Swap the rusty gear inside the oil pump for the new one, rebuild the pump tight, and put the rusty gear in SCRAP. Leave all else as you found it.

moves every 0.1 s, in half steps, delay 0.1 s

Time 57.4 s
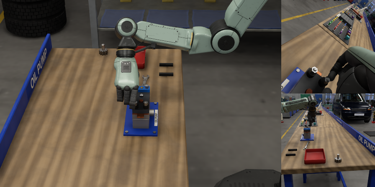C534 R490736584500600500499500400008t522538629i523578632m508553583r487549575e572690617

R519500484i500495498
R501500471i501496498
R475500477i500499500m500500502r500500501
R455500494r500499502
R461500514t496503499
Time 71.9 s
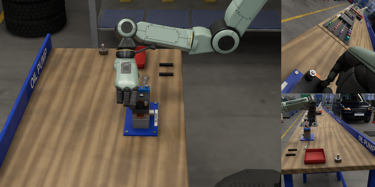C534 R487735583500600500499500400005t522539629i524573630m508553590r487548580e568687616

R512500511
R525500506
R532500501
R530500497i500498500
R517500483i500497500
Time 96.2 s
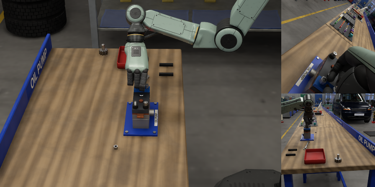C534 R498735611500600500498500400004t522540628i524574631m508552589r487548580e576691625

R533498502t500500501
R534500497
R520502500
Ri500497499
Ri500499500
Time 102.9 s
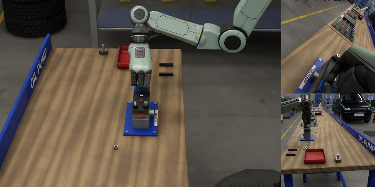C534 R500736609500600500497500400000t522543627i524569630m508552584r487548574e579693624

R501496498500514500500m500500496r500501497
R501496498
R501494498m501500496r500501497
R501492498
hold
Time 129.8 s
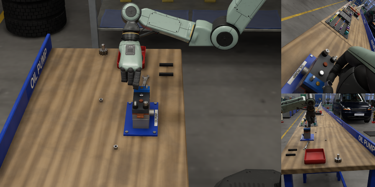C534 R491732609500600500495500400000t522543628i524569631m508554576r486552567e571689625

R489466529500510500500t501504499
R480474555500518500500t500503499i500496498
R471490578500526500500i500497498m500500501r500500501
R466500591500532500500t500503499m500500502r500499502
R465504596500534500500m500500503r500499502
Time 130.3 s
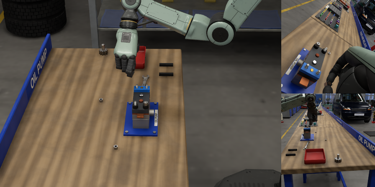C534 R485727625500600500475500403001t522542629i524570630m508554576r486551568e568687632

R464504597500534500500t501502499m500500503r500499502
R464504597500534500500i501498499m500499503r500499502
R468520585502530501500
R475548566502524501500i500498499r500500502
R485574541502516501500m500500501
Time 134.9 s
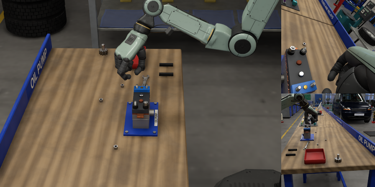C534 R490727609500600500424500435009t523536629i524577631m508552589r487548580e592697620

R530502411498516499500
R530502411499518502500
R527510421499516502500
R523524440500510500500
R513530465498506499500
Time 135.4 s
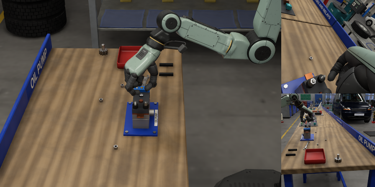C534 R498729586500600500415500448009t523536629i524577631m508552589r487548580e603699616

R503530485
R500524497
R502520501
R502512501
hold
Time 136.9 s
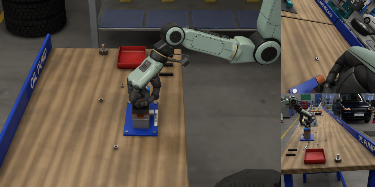C534 R499736583500600500414500450002t522539628i525568630m508552589r487549579e605699616

Rt501511496i502490495
R500500500500496500500t501511496i502489494m500500496r500500497
R498500499500474500500m500500496r500500497
R500500497502448501500m500500496r500500497
R500500497500436500500m500500496r500501497
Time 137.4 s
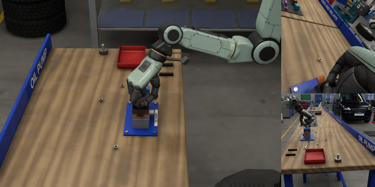C534 R499736583500600500426500433000t522541628i524568631m508552582r487549573e601699616

R498500499500434500500i502488494m500500496r500501497
R498500499500434500500
R500500497500434500500m500501497r500501497
R500500497501432498500
R500500497500436497500
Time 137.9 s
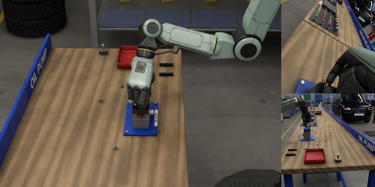C534 R499736582499600500481500402000t522541628i524568631m508553577r486550569e584695616

R500500500498460499500m500501499r500501498
R500500500500486500500
hold
hold
hold
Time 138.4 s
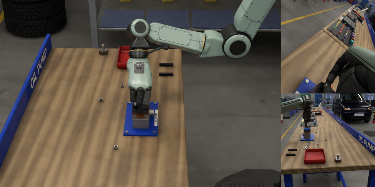C534 R499736582500600500499500400001t522541628i524567631m508554576r486551567e579693616

R497500500t501509496i502491495
R494500501t501503498i501496498
R486500502t500499500i500501500
R480500503
R481500509t499499500
R492500514t500498500i500501500
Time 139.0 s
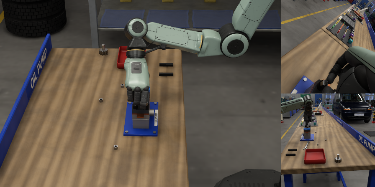C534 R496736582500600500499500400003t522540628i524569631m508554576r486551567e576692616

R512500511t500497500i499505500m500499504r500499504
R527500507m500498508r500499506
R533500502t500500501i500503499m500499506r500498506
R534500495t500501500m500500504
R520500482m500500501
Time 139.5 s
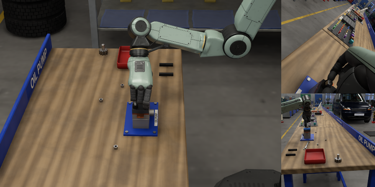C534 R501735584500600500499500400008t522538629i523576632m508553583r487549573e580693617

R501500471t500501500i500498499m500500501r500500501
R475502477m500500503r500500503
R455500494m500500504r500500504
R461500514
R481502526t494505498
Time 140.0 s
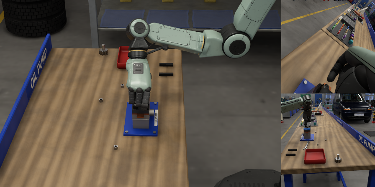C534 R496735581500600500499500400007t523537629i524574630m508553587r487549578e576692616

R508502523t498502499m500500501
R526498512t500501500m500500502r500499501
R533498502t501500500r500499502
R532500496r500500501
R517500483
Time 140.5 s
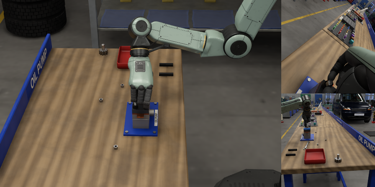C534 R502735583500600500499500400005t522539628i524575631m508553589r487548579e582694617

R498500472
R474500478
R457500494
R461498514
R481500526t495505498
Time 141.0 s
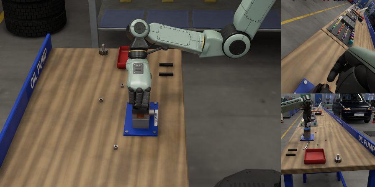C534 R496735581500600500499500400007t523537629i524574630m508553589r487549579e576692616

R508502523r500500501
R526500512t500501500
R533498502
R532500496
R517500483t501500500i501496499
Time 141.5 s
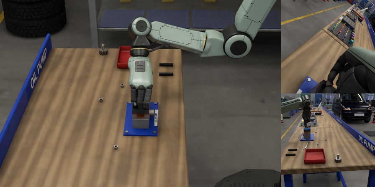C534 R502735583500600500499500400005t522540628i524575631m508553589r487549580e582694617

R499500470
R475500477i500499500
R456500496i500501500
R461498514t496502500
R478500526t494505498
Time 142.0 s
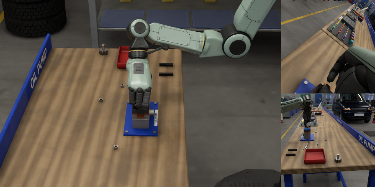C534 R497735581500600500499500400007t524537629i524574630m508553589r487549580e576692616

R505502524
R526500512
R533498502t500499500
R532500496i500497499
R518500481i500496499
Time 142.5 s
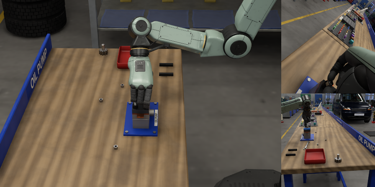C534 R502735583500600500499500400006t522539628i524575631m508553589r487549580e581694617

R499500470
R474500478
R456500496i500501500
R461498514t496503500i500501500
R480500525t496505499
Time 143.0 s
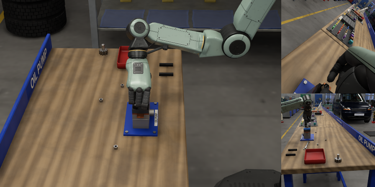C534 R496735581500600500499500400007t522537629i524574631m508553589r487549580e576692616

R495502521t499502500
hold
Rt501500500
hold
R500500500
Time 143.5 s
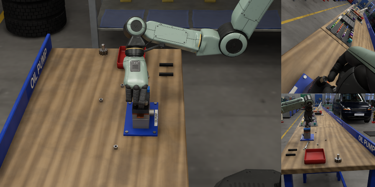C534 R496735584500600500499500400005t522539629i524574631m508553589r487549580e576691617

R512500501
R526500504
R533498502
R532500496i501497499
R517500483i501496499
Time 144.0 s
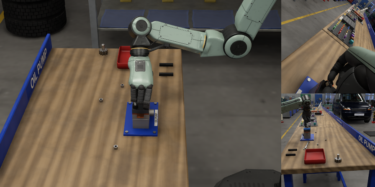C534 R502735583500600500499500400005t522539629i524575631m508553589r487549580e582694617

R499500470
R475500477
R456500496i499500500
R459500515t496502499
R478500526t494505498
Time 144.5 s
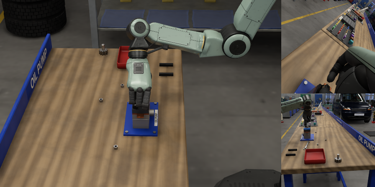C534 R497735581500600500499500400006t523537629i524573631m508553589r487549580e576692616

R506500522
R526498512
R533498502t501500500
R532500496
R517502483i501497498
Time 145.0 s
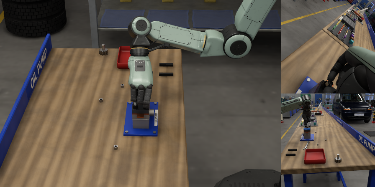C534 R502735583500600500499500400005t522540628i524575631m508553589r487549580e581694617

R499500470
R475500477
R456500496
R461500514t495502500
R478502526t494505498
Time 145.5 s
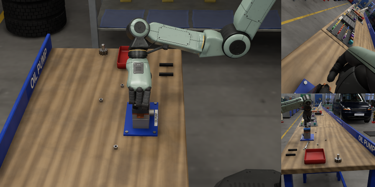C534 R497735581500600500499500400007t523537629i524573630m508553589r487549580e576692616

R505502524
R526498512t500501500
R535496503t501500500
R534500495i500497499
R518502481i500496499
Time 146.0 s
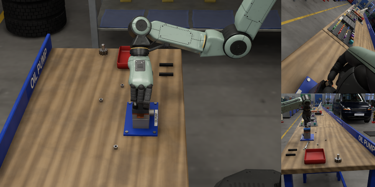C534 R502735583500600500499500400005t522539629i524575630m508553589r487549580e581694617

R498500472
R474500478i500500501
R457500494
R461498514
R480500525t495505498
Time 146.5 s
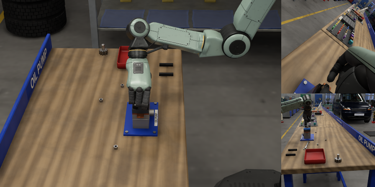C534 R496735581500600500499500400007t523538629i524574631m508553589r487549580e576692616

R508502523i500500499
R528500513t500501500
R533498502t501500501
R532500496
R517500483i501496499
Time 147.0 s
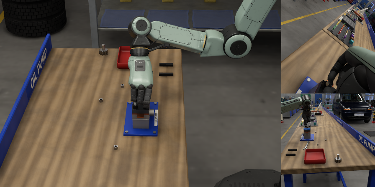C534 R502735583500600500499500400005t522539629i524575631m508553589r487549580e581694617

R498498469
R475500477i500499500
R456500496t500500499i500501500
R461500514t496503498
R480502525t495505497
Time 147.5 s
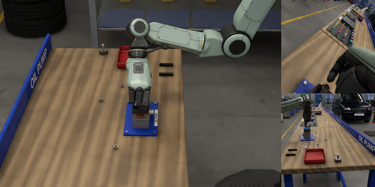C534 R496735581500600500499500400007t523538629i524574630m508553589r487549580e576692616

R508502523t499502499
R528498513
R535496503
R531500498t500500501i500497499
R518502498i500496499
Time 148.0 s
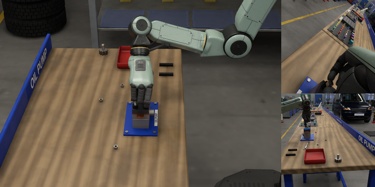C534 R502735584500600500499500400005t522539628i524575631m508553589r487549580e581694617

hold
hold
Ri500501500
R500500497i500501500
R500500483
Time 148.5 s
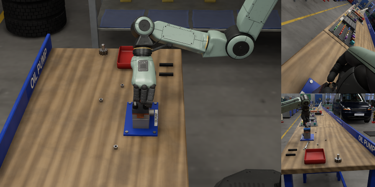C534 R503735583500600500499500400005t522539629i524574631m508553589r487549580e582694617

R494500471
R474500478
R456498496
R461498514t496503499
R481502526t496505497
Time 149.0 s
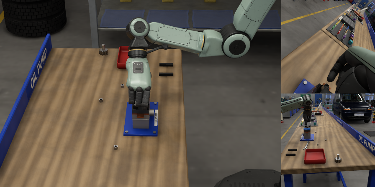C534 R496734581500600500499500400007t522538630i524574631m508553589r487549580e576692616

R508502523t499502499
R526498512t501500500
R533496502
R532500496i501497499
R518502481i501496499
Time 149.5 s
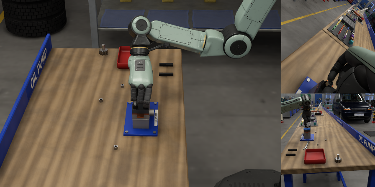C534 R502735583500600500499500400006t522539629i524575631m508553589r487549580e581694617

R499500470
R474500478
R456500496i499500500
R461498514t495503499
R480500525
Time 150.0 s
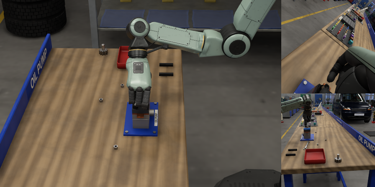C534 R497734581500600500499500400006t523537629i524573631m508553589r487549580e576692616

R508502523
R528498513
R533498502t501500500
R532500496
R517502483i501497498
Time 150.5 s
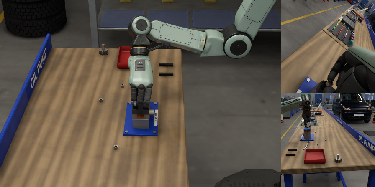C534 R502734583500600500499500400005t522540628i524574631m508553589r487549580e581694617

R498500472
R475500477
R457500494
R461498514t496503499
R480500525t495505498
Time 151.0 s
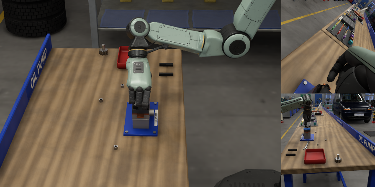C534 R497734581500600500499500400006t523538629i524573630m508553589r487549580e576692616

R506502522
R526500512i500500501
R535498503
R532500496t501499500
R517502483i500497499
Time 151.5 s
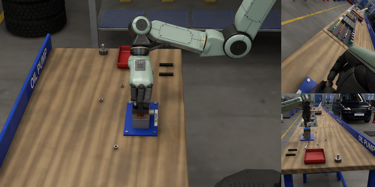C534 R502734583500600500499500400005t522540628i524574631m508553589r487549580e581694617

R498500472
R475500477
R457500494
R462498515t496504500
R484500525t497505499
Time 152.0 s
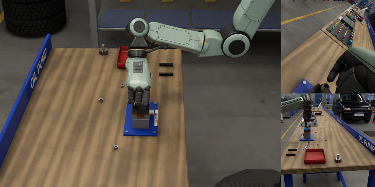C534 R496734581500600500499500400006t523538629i524573631m508553589r487549580e576691616

R508500523t499502500
R526500512
R533500502
R531500498t501499500
R513504492i501497498
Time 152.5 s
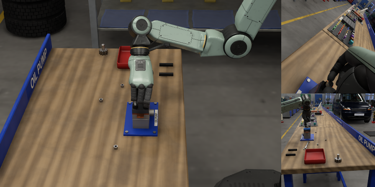C534 R501734583500600500499500400005t522540629i523575632m508553589r487549580e580693617

R492506487i500499499
R484506491
R482504497
R487502501
hold
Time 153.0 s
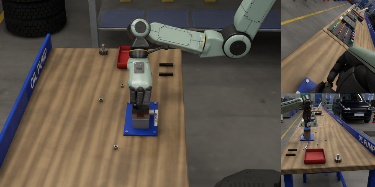C534 R499736582500600500499500400005t523539629i524573630m508553589r487549580e579693616

hold
hold
Rt500501500i500499501
Rt500505500i501496501
Ri501495500
Rt500504500i501494500
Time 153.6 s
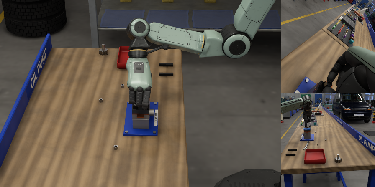C534 R499736582500600500499500400002t522541629i524571631m508553589r487549580e579693616

Rt500501498i500497498r500500499
Rt501505496i501494496m500500497r500500497
Rt501510495i501491494m500500496r500500496
Rt502510495i502491495r500500496
R500500500500502500500t501510496i502490495m500500496r500500497
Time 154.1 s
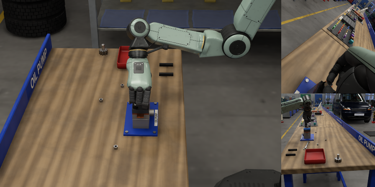C534 R499736582500600500499500400000t522542628i524569630m508553586r487549577e579693616

R501498498500514500500m500500496r500500497
R503496500500524500500m500500496r500500497
R503494500500518500500m500500496r500501497
Rm500500496r500501497
R501496498
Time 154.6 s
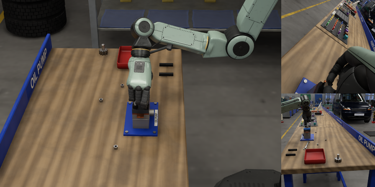C534 R499735582500600500486500401000t522543628i525569630m508553580r487549572e582694616

R500494500m500501497r500501497
R500494500
hold
Rt503510496r500501499
hold
